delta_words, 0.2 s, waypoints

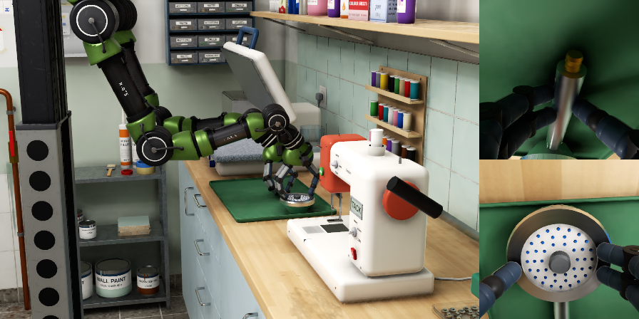R 164 562 1906, 0 100 0, -96 -1 -28, 65, tips 0 -42 141, 12 40 141, -12 40 142. L 125 592 2053, 11 90 -42, 97 0 26, 13, tips 0 20 145, 12 -12 146, -12 -9 146. Base. Camera 621, 0 23 97, 100 1 0

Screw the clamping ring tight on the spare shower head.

R left 1 up 5 away 1 ccw 23 open 1t500500500i500500500m500500500 L near 1 tipaway 1 close 13t500484494i500518491m500509497 B500500500
